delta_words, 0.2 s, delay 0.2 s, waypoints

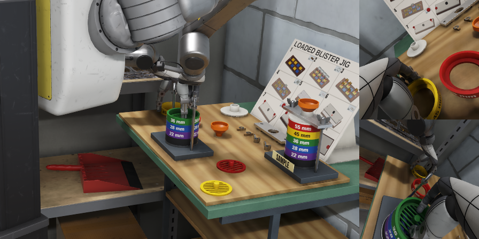R 43 568 1603, -1 100 0, 2 0 100, 17, tips 15 28 134, 16 73 135, 7 48 73, -11 45 66. L 16 648 1880, 0 100 0, -92 0 -40, 88, tips 11 -2 134, 25 -105 136, 6 -107 135, -12 -104 131. Base. Camera 685, 2 34 94, 100 -6 0

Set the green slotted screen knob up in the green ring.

R down 1 tipaway 0 open 5t500497500i500504500m500500503r500499504 L up 1 tipaway 0 close 15t500478500i500510502m500515500r500508501 B500500500
